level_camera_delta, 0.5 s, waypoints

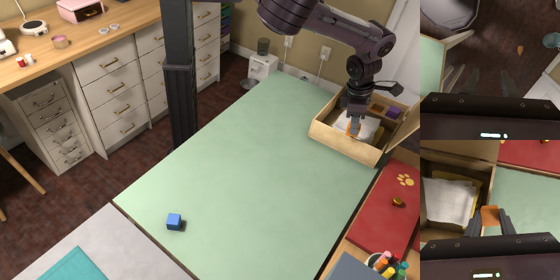R 434 628 664, 19 98 -8, -42 0 -91, 33. L 365 573 1337, 6 100 -3, 41 0 91, 41. Base. Camera 759, -1 72 70, 100 1 0

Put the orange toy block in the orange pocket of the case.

R632502645499528501467 L500500501500500500500 B500500500
